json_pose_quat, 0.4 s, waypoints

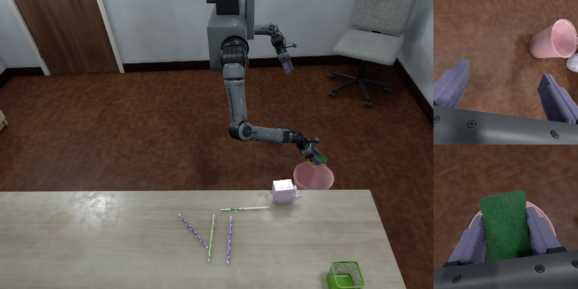R 504 -264 415, 70 -6 -71, -9 -100 0, 54. L 349 349 611, 44 -43 -79, -27 -90 33, 94. Base. Camera 178 -1548 1768, -14 70 -70, 99 12 -7
{"right": {"position": [0.504, -0.264, 0.415], "rotation": [0.018, 0.925, -0.040, 0.377], "gripper": 0.054}, "left": {"position": [0.349, 0.349, 0.611], "rotation": [0.202, 0.942, -0.091, 0.251], "gripper": 0.094}, "base": [0.000, 0.000, 0.000]}

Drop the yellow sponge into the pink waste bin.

{"right": {"position": [0.499, -0.255, 0.327], "rotation": [0.007, 0.929, -0.014, 0.370], "gripper": 0.053}}
